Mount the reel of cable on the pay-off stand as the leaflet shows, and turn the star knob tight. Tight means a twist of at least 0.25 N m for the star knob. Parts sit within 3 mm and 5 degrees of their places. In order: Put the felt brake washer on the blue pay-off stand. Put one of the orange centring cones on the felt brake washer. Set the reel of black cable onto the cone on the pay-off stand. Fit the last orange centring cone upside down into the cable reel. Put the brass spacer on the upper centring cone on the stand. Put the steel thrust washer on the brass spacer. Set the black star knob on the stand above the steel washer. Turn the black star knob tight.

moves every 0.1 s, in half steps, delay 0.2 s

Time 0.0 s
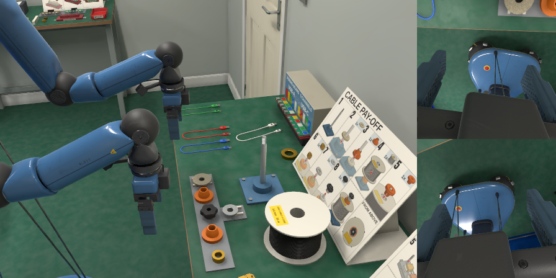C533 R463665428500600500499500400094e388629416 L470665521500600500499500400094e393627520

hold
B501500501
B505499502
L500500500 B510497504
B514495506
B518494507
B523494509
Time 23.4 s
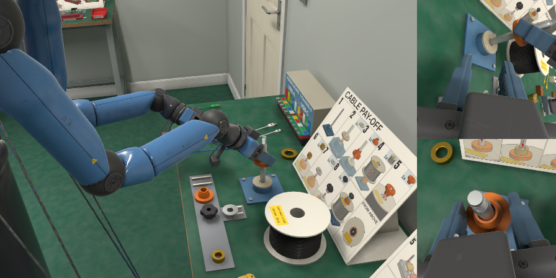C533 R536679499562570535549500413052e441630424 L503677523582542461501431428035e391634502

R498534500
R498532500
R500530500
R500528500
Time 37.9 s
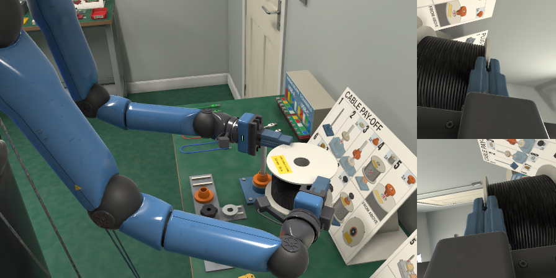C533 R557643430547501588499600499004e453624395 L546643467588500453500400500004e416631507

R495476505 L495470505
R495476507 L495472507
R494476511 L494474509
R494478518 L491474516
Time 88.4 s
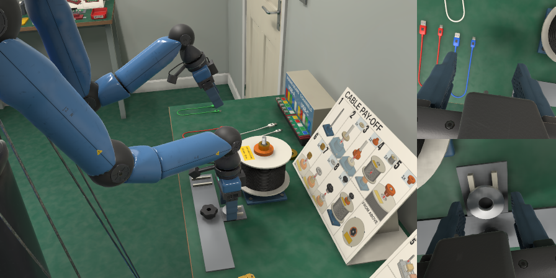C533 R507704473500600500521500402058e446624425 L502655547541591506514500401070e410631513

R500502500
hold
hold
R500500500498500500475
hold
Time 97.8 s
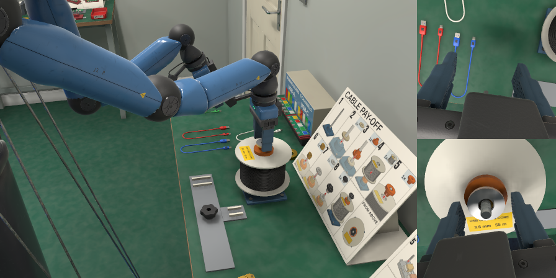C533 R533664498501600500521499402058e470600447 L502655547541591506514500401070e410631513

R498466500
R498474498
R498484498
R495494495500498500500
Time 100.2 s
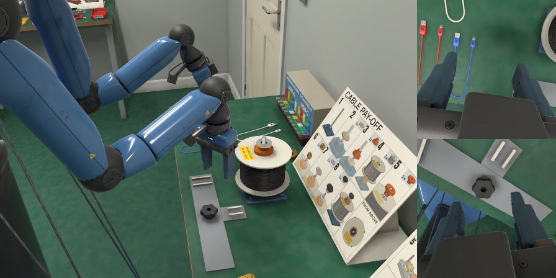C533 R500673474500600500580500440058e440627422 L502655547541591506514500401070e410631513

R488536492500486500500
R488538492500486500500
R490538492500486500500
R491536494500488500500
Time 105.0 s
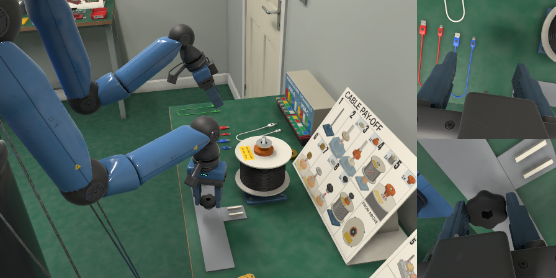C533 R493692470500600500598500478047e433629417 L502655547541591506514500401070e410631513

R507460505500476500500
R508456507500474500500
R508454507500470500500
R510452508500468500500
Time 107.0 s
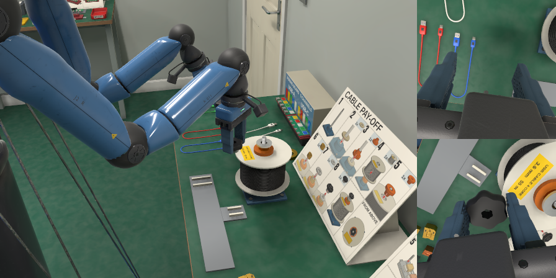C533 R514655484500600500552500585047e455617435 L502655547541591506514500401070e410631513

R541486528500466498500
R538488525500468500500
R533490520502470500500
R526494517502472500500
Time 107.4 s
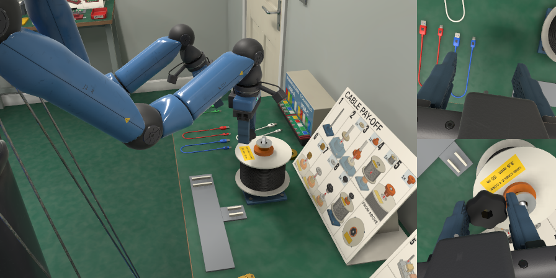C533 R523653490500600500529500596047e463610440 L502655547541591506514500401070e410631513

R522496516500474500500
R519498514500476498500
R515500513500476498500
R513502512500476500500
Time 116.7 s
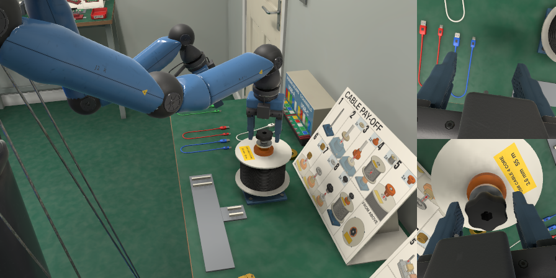C533 R533660498500600500402500518062e472598447 L502655547541591506514500401070e410631513

R500498500500412500500
R498500500500400500500
R498500500500396500500
R500500500500396500500
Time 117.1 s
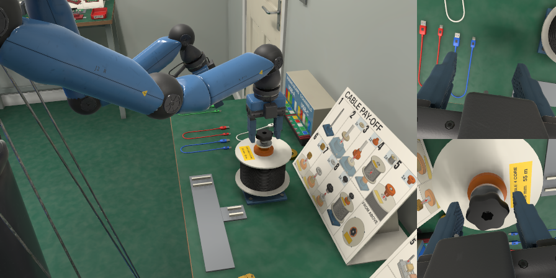C533 R534660498500600501408500460062e472598447 L502655547541591506514500401070e410631513

R500498500500396498500
R500500500500396498500
R500500500500396500500
R500498500500396500500
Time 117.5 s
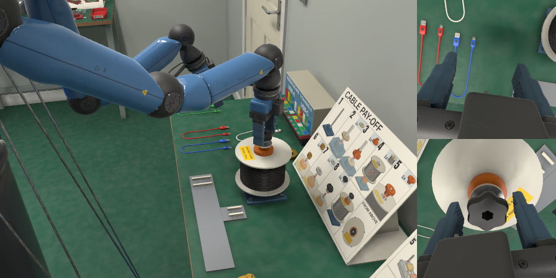C533 R534660498500600500464500407062e471599447 L502655547541591506514500401070e410631513

R500500500500394500500
R498500500500394500500
R500498500500396500500
R500500498500396500500
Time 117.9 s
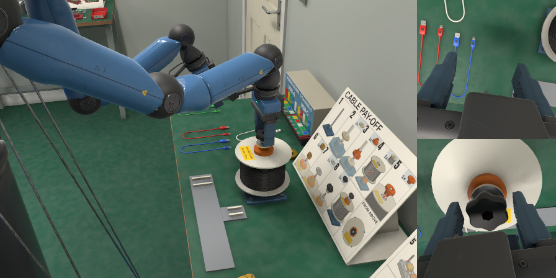C533 R534661498500600500543500410062e472598447 L502655547541591506514500401070e410631513

R500500498500396500500
R500498498500396500500
R500498500500396498500
R500500502500396498500
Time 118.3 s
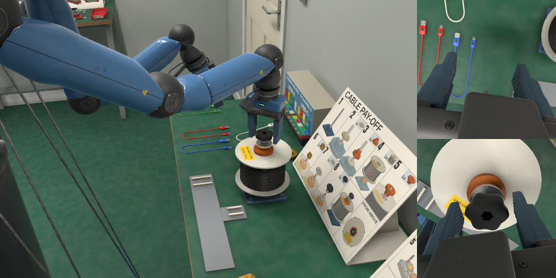C533 R534661498499600500594501467062e472598447 L502655547541591506514500401070e410631513

R498500500500396500500
R498500500500396500500
R500500500500396500500
R500500500500396500500
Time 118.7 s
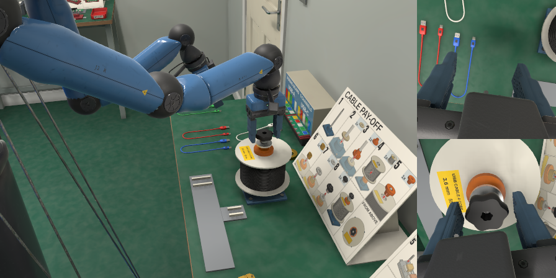C533 R533660498500600500589500545062e472598447 L502655547541591506514500401070e410631513

R500498500500396500500
R498500500500398500500
R498500500502412500500
R500500500502428500500
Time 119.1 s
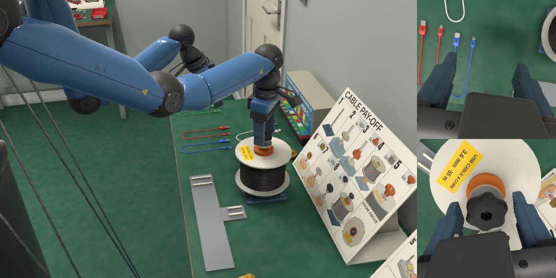C533 R533660498500600500531500595062e472598448 L502655547541591506514500401070e410631513

R500500498500446500500
R500500500500462498500
R500500500500480498500
R500500500500494500500
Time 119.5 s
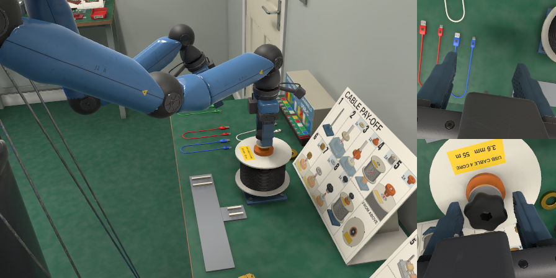C533 R533661498500600500481500598062e472598447 L502655547541591506514500401070e410631513

hold
hold
R500498500500500500495
hold
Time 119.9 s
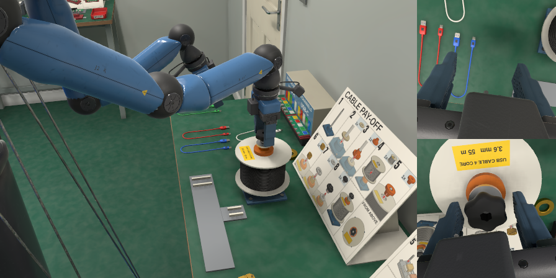C533 R533661498500600500475500597062e472598447 L502655547541591506514500401070e410631513

hold
R498500498500500500495
hold
R500500500500500500495
hold
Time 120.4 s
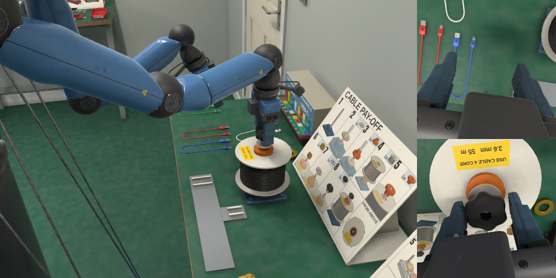C533 R533661498500600500475500597052e471599447 L502655547541591506514500401070e410631513

R500500502500500500495
hold
hold
hold
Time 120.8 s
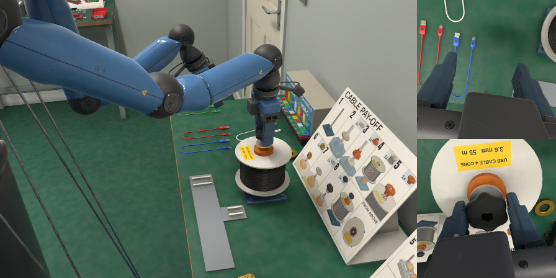C533 R533661498500600500475500597047e472598447 L502655547541591506514500401070e410631513

hold
R500500502500516500500
R500498502500536500500
R500498500500556500500
R500498500500574500500
R500498500500588500500
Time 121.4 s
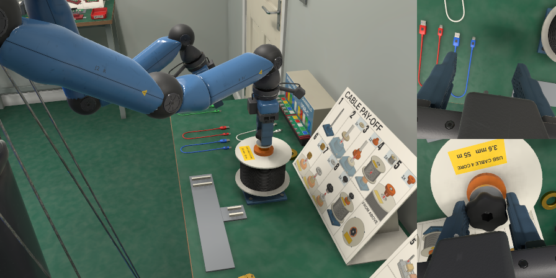C533 R533661498500600500500500600047e472598447 L502655547541591506514500401070e410631513

R500498500500598500500
R500498500500604500500
R500498498500606500500
R500498498500604500500
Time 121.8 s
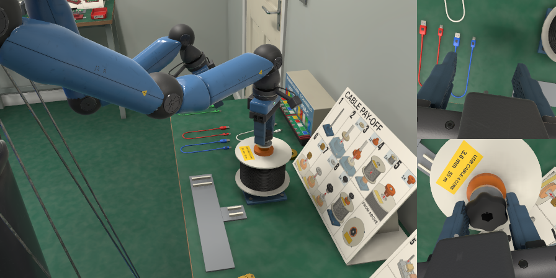C533 R533661498500600500567500575047e472599447 L502655547541591506514500401070e410631513

R500498498500604500500
R500498498500604500500
R498498498500606500500
R498496498500606500500
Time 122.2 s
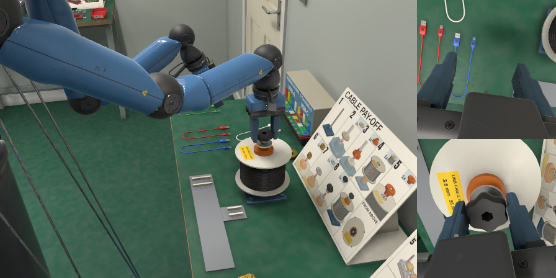C533 R534661498500600500600500504047e472599447 L502655547541591506514500401070e410631513

R498496498500604502500
R498496498500604500500
R498498498500604500500
R498496500500604500500
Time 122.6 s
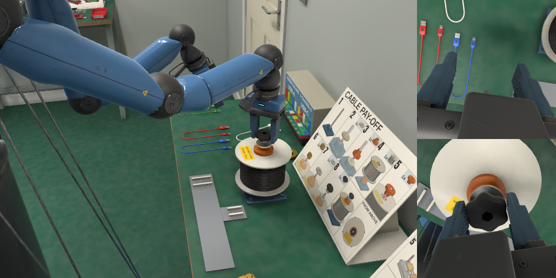C533 R534661498500600500572500431047e471599447 L502655547541591506514500401070e410631513

R498496500500604500500
R498496500500606500500
R498496500500606500500
R498496500500604500500
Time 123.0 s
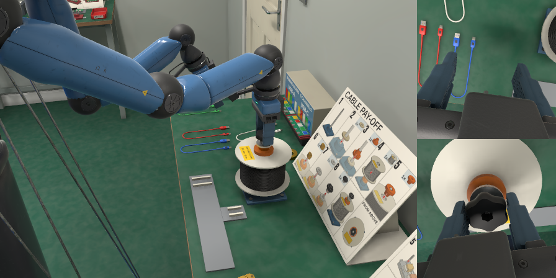C533 R534661498500600500501500400047e472598447 L502655547541591506514500401070e410631513

R498496500500604500500
R498496500502604500500
R498496500500604500500
R498494500500604500500
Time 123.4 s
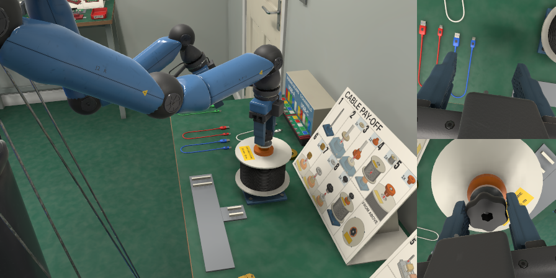C533 R534661498500600500429500430047e472599447 L502655547541591506514500401070e410631513

R498494500502602500500
R498496500502588500500
R498496500500572500500
R498496502500554500500
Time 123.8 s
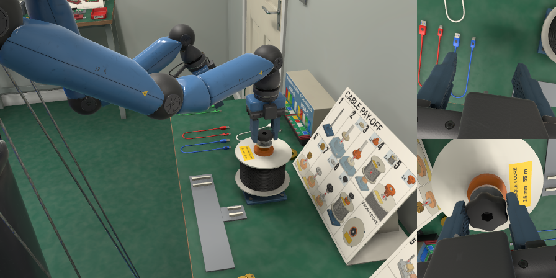C533 R533661498500600500400500496047e471599447 L502655547541591506514500401070e410631513

R498496502500540500500
R498496502500522500500
hold
hold
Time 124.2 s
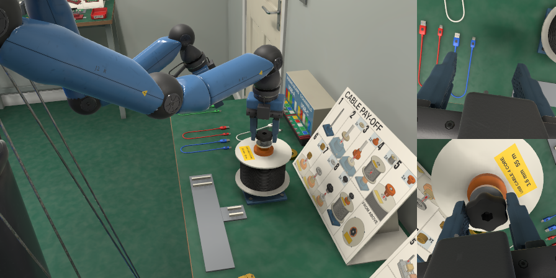C533 R533661498500600500404500527047e472598447 L502655547541591506514500401070e410631513

R498496500500500500515
hold
hold
hold
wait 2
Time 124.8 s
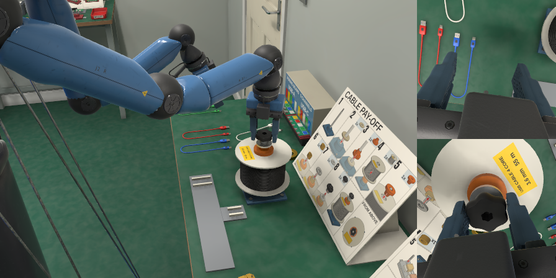C533 R533661498500600500404500528061e472599447 L502655547541591506514500401070e410631513

R500500500500496500500
R500500500500482500500
R500500498500466500500
R500500498500446500500
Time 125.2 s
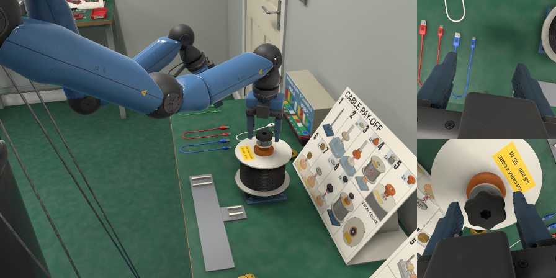C533 R533660498500600500402500522062e472598447 L502655547541591506514500401070e410631513

R500500498500428500500
R500500500500412500500
R498498500500400500500
R498498502500396500500
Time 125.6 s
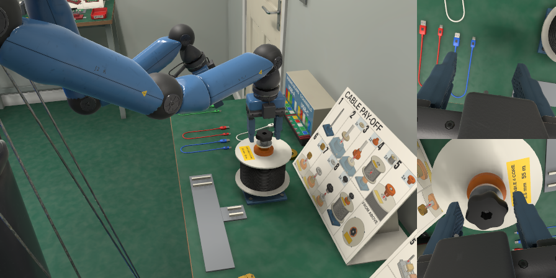C533 R533661498500600500405500470062e472599447 L502655547541591506514500401070e410631513

R500500500500396500500
R500500500500396500500
R500500500500396500500
R500498500500396500500
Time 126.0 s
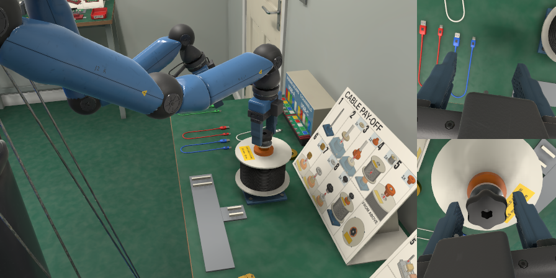C533 R533661498500600500455500411062e472599447 L502655547541591506514500401070e410631513

R500498500500396500500
R500500500500396500500
R500500500500396500500
R500498500500396500500
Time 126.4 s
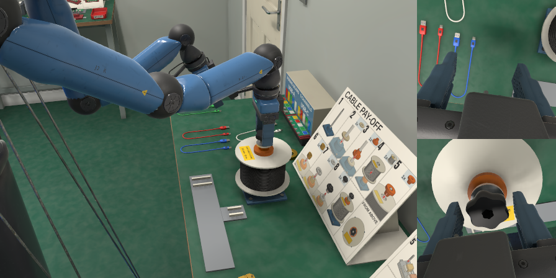C533 R533661498500600500533500406062e472598447 L502655547541591506514500401070e410631513

R500498500500396500500
R500500498500394500500
R502502498500394500500
R502502500500396500500
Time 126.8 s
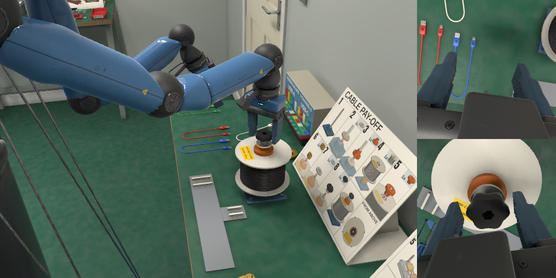C533 R534660498500600500591500458062e472598447 L502655547541591506514500401070e410631513

R500500500502396498500
R498498500502396498500
R498498498500396500500
R498498500500396500500
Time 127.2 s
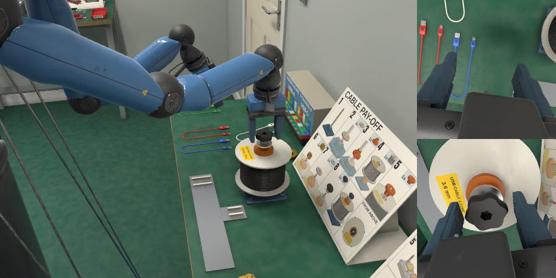C533 R534661498500600500593499536062e472599447 L502655547541591506514500401070e410631513

R500500500500396500500
R500500500500396500500
R500498500500398498500
R500498500500412498500
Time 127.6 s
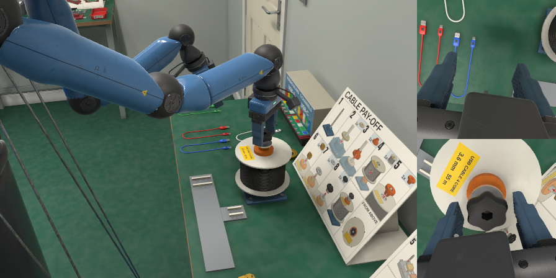C533 R533661498500600500540500592062e472598447 L502655547541591506514500401070e410631513

R498500498500430500500
R500500498500446500500
R500500500500460500500
R500500500500480500500
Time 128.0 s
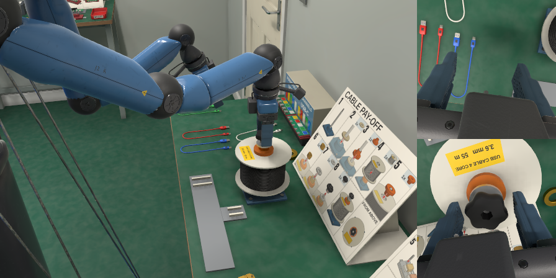C533 R533661498500600500484500599062e472599447 L502655547541591506514500401070e410631513

hold
R500500500500500500500
R500498500500500500495
hold
hold
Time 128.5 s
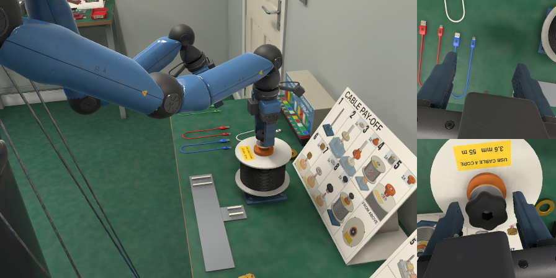C533 R533661498500600500475500597062e472598447 L502655547541591506514500401070e410631513

hold
R500500500500500500495
hold
R500500500500500500495
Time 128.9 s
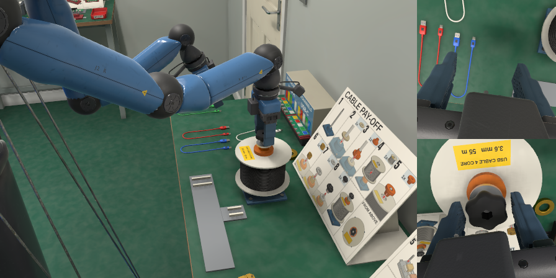C533 R533661498500600500475500597052e472598447 L502655547541591506514500401070e410631513

hold
R500498500500500500495
hold
hold
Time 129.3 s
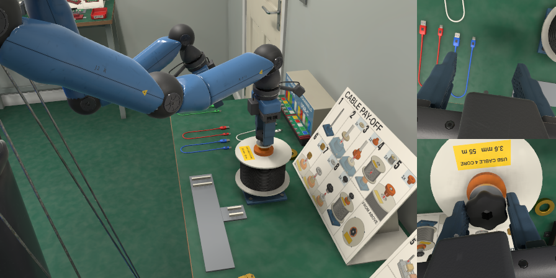C533 R533661498500600500475500597048e472598447 L502655547541591506514500401070e410631513

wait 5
R498498500500518500500
R498498500500536500500
R498498500500554500500
R498498500500572500500
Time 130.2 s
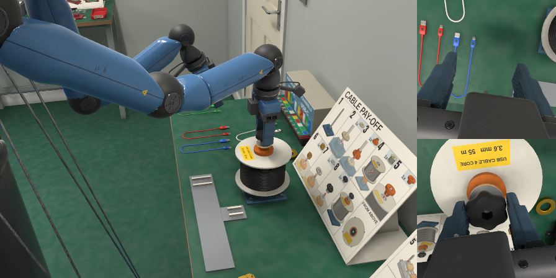C533 R533661498500600500484500599047e472598447 L502655547541591506514500401070e410631513

R498496500500588500500
R498496500500600500500
R498496502500604500500
R498496502500604500500
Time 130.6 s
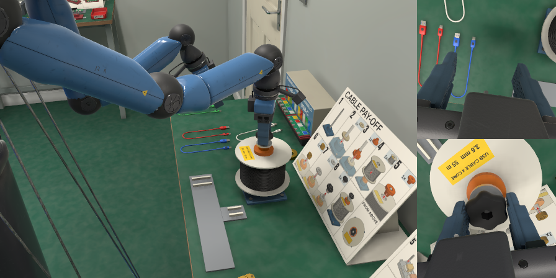C533 R533661498500600500542500591047e472599447 L502655547541591506514500401070e410631513

R498496502500604500500
R498496502500604500500
R498496502500606500500
R498496502500606500500
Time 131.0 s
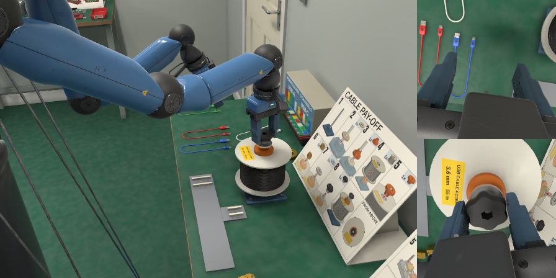C533 R534661498500600500594500534047e472598447 L502655547541591506514500401070e410631513

R498496502500604500500
R498496502500604500500
R498496502502604500500
R498496502502606500500
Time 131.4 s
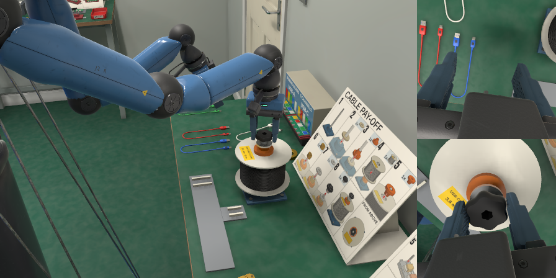C533 R534661498500600500590500456047e472598447 L502655547541591506514500401070e410631513

R498496502500606500500
R500496502500604500500
R500496502500604500500
R500496502500604500500
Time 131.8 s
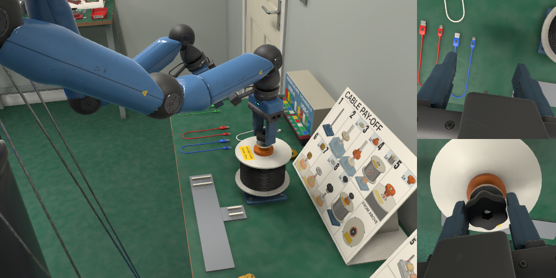C533 R534661498500600500530500405047e472598447 L502655547541591506514500401070e410631513

R500494502502604500500
R500494502500604500500
R498494500500606500500
R498496500502606500500
